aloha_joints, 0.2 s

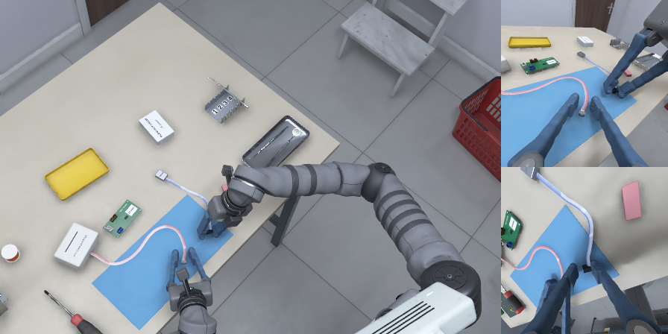R joints 59 30 -64 102 -144 100 -125, 536 -39 23, 13 32 -94, -36 -87 -34, 27. L joints 67 45 -105 126 9 -64 -75, 523 53 23, 76 -44 -47, -50 -87 0, 24. Camera 126 357 1466, 30 -37 -88, -64 -76 10
[1.163, 0.789, -1.831, 2.206, 0.164, -1.125, -1.305, 0.19, 1.024, 0.517, -1.124, 1.780, -2.519, 1.745, -2.183, 0.21]

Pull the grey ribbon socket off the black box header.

[1.243, 0.778, -1.820, 2.243, 0.353, -1.175, -1.345, 0.25, 1.055, 0.542, -1.115, 1.809, -2.495, 1.774, -2.186, 0.29]
